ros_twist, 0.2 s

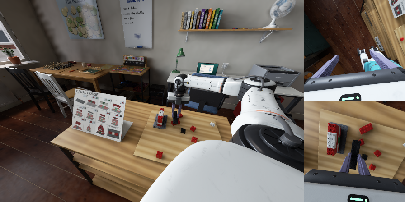R 353 -581 127, -1 0 -100, -86 -51 1, 25. L 359 257 494, 0 0 -100, 0 -100 0, 128. Base. Head -49 33. Camera 128 -68 596, 55 -64 -55, -76 -65 0

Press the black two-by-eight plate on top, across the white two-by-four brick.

right_twist: {linear: {x: 0.237, y: 0.027, z: 0.055}, angular: {x: 0.01, y: -0.01, z: -0.04}}
right_gripper: {position: 0.000}
left_twist: {linear: {x: 0.000, y: 0.000, z: 0.000}, angular: {x: 0.00, y: 0.00, z: 0.00}}
left_gripper: {position: 0.128}
cmd_vel: {linear: {x: 0.000, y: 0.000}, angular: {z: 0.00}}
head: {pan: 0.00, tilt: 0.00}
